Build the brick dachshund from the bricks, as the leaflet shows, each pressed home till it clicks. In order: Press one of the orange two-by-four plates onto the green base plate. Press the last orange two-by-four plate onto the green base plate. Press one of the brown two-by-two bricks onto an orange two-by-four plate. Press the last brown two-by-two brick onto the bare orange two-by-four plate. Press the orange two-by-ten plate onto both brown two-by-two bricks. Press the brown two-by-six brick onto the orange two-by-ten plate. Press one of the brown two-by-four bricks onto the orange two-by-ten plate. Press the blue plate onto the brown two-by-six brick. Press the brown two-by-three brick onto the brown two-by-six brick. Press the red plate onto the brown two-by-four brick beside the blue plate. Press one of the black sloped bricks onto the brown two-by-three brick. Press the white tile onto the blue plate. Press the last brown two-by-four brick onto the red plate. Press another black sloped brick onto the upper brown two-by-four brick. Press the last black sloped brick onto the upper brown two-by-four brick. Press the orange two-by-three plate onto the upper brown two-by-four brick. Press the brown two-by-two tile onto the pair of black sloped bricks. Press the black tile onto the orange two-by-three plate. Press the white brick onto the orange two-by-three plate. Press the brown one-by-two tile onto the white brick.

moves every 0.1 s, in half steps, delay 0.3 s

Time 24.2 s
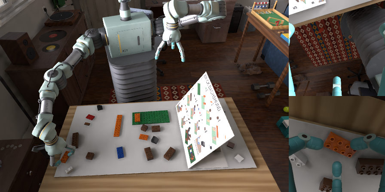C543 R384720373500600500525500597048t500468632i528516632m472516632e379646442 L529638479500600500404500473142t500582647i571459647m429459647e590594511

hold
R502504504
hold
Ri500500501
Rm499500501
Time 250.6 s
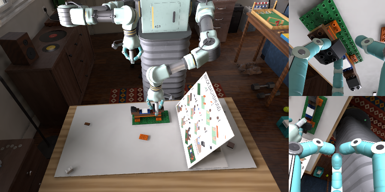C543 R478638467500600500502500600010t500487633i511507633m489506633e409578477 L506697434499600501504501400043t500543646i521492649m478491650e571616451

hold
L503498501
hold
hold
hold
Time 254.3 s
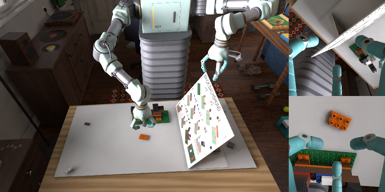C543 R488707407500600501405500532048t500468633i527516633m473516633e448617455 L584638438499600500485500401069t500543646i537479646m463479646e642575478

R499528498498496501500 L649436513501510497500
R498514501 L645450515501510497500
L627496512499510498500
L602542511499508498500
L566576507499506498500e518530523
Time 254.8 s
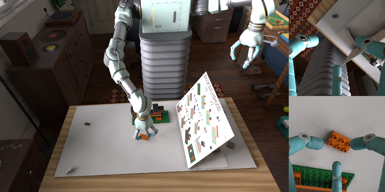C543 R489716403500600500403500525048t500468633i527516633m473516633e456624456 L618623440499600500478500402069t500543646i537479646m463479646e656572498

L535584505e512532508
L512574502499504498500e504520498
L502556504e501520493
L497534503
hold
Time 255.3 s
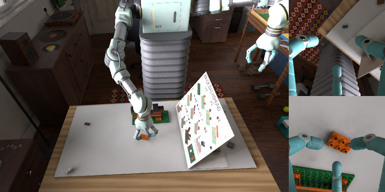C543 R489716403500600500403500525048t500468633i527516633m473516633e456624456 L630637440499600500474500403069t500543646i537479646m463479646e661578504

hold
hold
hold
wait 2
L493500503
hold
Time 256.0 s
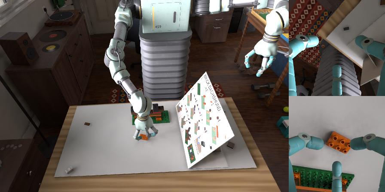C543 R489716403500600500403500525048t500468633i527516633m473516633e455624456 L630640440500600500474500404069t500543646i537479646m463479646e661580504

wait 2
R499502503
R499514503
R497528503
R497538503
R496536502
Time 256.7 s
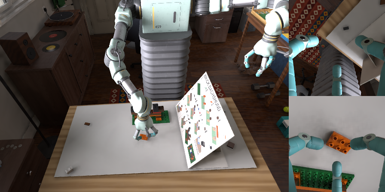C543 R489717403500600500403500525048t500468633i527516633m473516633e456625456 L630640440500600500474500404069t500543646i537479646m463479646e661580504

R499528503499500498500
R499520503
hold
hold
hold
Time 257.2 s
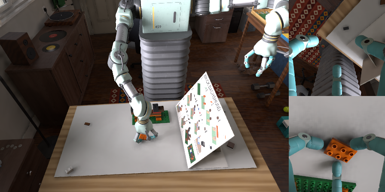C543 R489723402500600500403500525048t500468633i527516632m473516633e459630457 L630640440500600500474500404069t500543646i537479646m463479646e661580504

hold
Rt500503500i497498501m503498501
Rt500510500i491494500m509495500
R498506505t500501500i498498499m502498499
Rt500504498i494496497m506496497
Rt500504498i494497497m506496497
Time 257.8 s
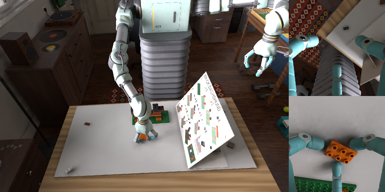C543 R489723402500600500403500525036t500474633i523513632m477513632e459630457 L630640440500600500473500404069t500543646i537479646m463479646e661580504

Rt500504499i494497498
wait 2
R497496503m506498498
R497486503
R497468503
R500450506
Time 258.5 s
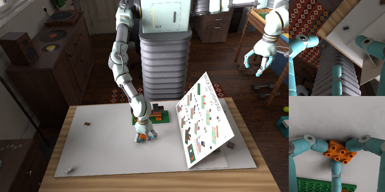C543 R489723402500600500403500525034t500476631i522512631m478511631e459630457 L630640440500600500474500404069t500543646i537479646m463479646e661580504

R510428518500496500500
R524414536500492500500i494498497
R541406561500486500500m507498497
R557408582500482500500
R569414597500480500500
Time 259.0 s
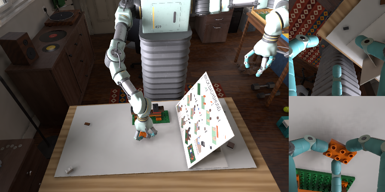C543 R491712404500600500403500523034t500476631i522512632m478511632e453621455 L630640440500600500474500404069t500543646i537479646m463479646e661580504

R574418603500478500500i493498497
R578424606502478499500m507499497
R575434605502478499500
R570460599502482499500
R561488587502484499500
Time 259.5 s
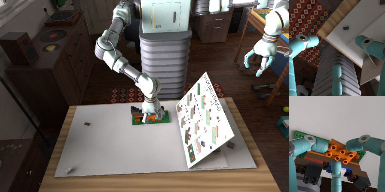C543 R503696420500600499401500511034t500476631i522512632m478511632e448606453 L630640440500600500474500404069t500543646i537479646m463479646e661580504

R543524565502488499500
R526548541
R510556519500494500500
R503548507
R499530503i493499497
